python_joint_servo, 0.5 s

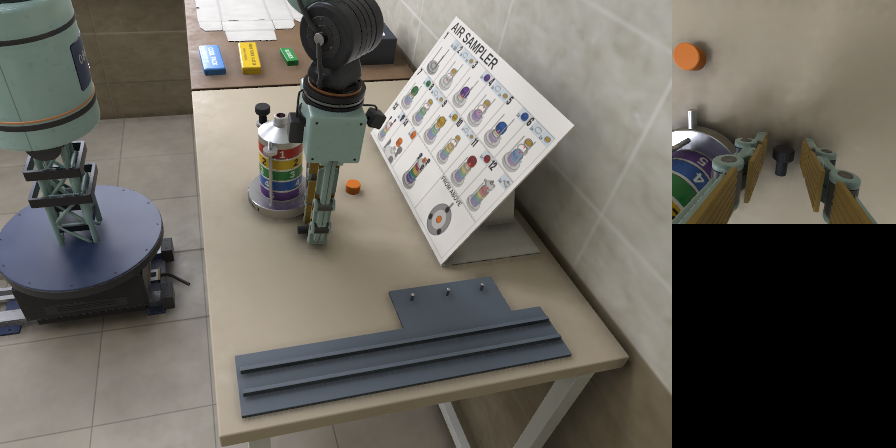R joints 50 57 82 -3 44 136, 593 -698 31, -6 1 -100, -7 -100 0, 42. Torso joints 151. Base. Camera 430 -1359 632, 22 72 -66, 97 -23 7
arm.servo_j([0.876, 0.996, 1.432, -0.060, 0.759, 2.379])
arm.gripper.move(0.042)
torso.move(0.151)
base.move(0.000, 0.000, 0.000)

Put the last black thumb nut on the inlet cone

arm.servo_j([0.876, 0.999, 1.433, -0.060, 0.754, 2.387])
arm.gripper.move(0.014)
